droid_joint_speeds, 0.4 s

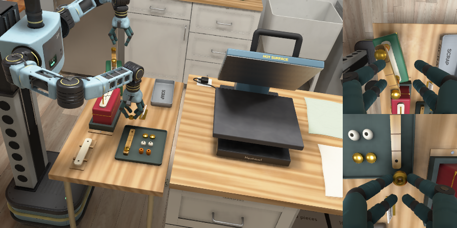R joints 94 31 -99 93 -87 83 61, 492 -102 100, 0 0 -100, -100 0 0, 19, tips 18 -17 131, 19 18 131, -19 11 129, -19 -12 129. L joints 111 74 -86 127 -70 106 55, 353 269 254, 0 0 -100, 100 0 0, 44, tips 19 30 131, 19 -30 131, -19 -30 131, -19 30 131. Torso joints 653. Base. Camera 736 -1334 1090, -4 79 -61, 99 12 9

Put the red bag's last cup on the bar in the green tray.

[-0.16, -0.02, -0.16, -0.11, -0.12, -0.24, -0.06, 0.96, 0.000, 0.000, 0.000, 0.000, 0.000, 0.000, 0.000, 0.000, 0.000, 0.000, 0.000, 0.000, 0.00, 0.00, 0.00, 0.00, 0.00, 0.00, 0.00, 0.61, 0.000, 0.000, 0.000, 0.000, 0.000, 0.000, 0.000, 0.000, 0.000, 0.000, 0.000, 0.000, -0.001, 0.000, 0.000, 0.000]
